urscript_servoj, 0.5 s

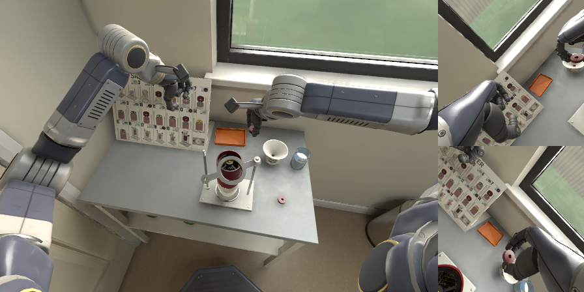R joints 45 98 -96 108 60 -68 73, 517 -151 241, 1 0 -100, 100 -3 1, 23, tips 15 27 124, 23 64 125, 6 65 126, -10 42 56, -22 41 51. L joints 23 72 -54 85 54 -86 15, 580 66 303, 0 0 -100, -87 50 0, 17, tips 17 -24 106, 17 -70 107, 6 -43 74, -10 -40 66, -21 -39 59. Torso joints 608. Base. Head -5 52. Camera 110 -7 683, 62 -5 -79, -9 -100 0
servoj([0.7870, 1.7067, -1.6713, 1.8814, 1.0394, -1.1825, 1.2759]) # right
rq_move(195) # right
set_thumb([0.015, 0.027, 0.124]) # right
set_index([0.023, 0.064, 0.125]) # right
set_middle([0.006, 0.065, 0.126]) # right
set_ring([-0.010, 0.042, 0.056]) # right
set_little([-0.022, 0.041, 0.051]) # right
servoj([0.4013, 1.2560, -0.9364, 1.4777, 0.9372, -1.5096, 0.2698]) # left
rq_move(209) # left
set_thumb([0.017, -0.024, 0.106]) # left
set_index([0.017, -0.070, 0.107]) # left
set_middle([0.006, -0.043, 0.074]) # left
set_ring([-0.010, -0.040, 0.066]) # left
set_little([-0.021, -0.039, 0.059]) # left
set_torso([0.608])
set_base([0.000, 0.000, 0.0000])
set_head([-0.0890, 0.9004])

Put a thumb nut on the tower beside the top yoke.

servoj([0.4867, 1.8039, -1.5762, 1.9676, 1.1311, -1.4343, 1.5506]) # right
rq_move(234) # right
set_thumb([0.016, 0.038, 0.121]) # right
set_index([0.023, 0.057, 0.124]) # right
set_middle([0.006, 0.059, 0.124]) # right
set_ring([-0.011, 0.042, 0.056]) # right
servoj([0.4016, 1.2551, -0.9366, 1.4778, 0.9367, -1.5085, 0.2697]) # left
rq_move(210) # left
set_thumb([0.016, -0.024, 0.106]) # left
set_ring([-0.010, -0.041, 0.065]) # left
set_little([-0.022, -0.040, 0.058]) # left
